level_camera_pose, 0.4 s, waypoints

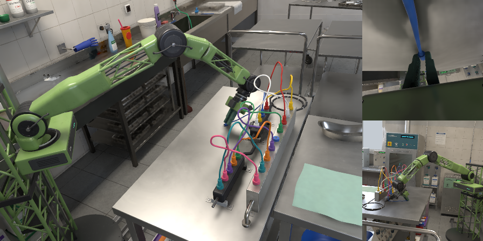R 137 820 1222, -53 79 -31, 50 0 -86, 13. Base. Camera 829, -6 53 85, 99 12 0
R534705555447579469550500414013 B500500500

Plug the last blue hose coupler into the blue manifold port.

R537695552452581465566507425000
